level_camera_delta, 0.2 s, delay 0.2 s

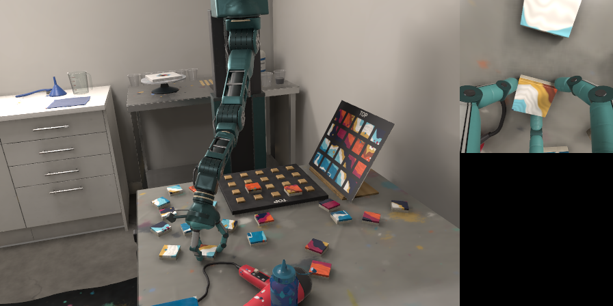R -112 687 956, 0 100 0, 42 0 91, 58, tips 0 -36 152, 32 19 152, -33 19 152. Base. Camera 705, -2 37 93, 100 6 0

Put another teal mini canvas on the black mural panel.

R500471500500500500485t500505499i492496498m507495498 B500500500
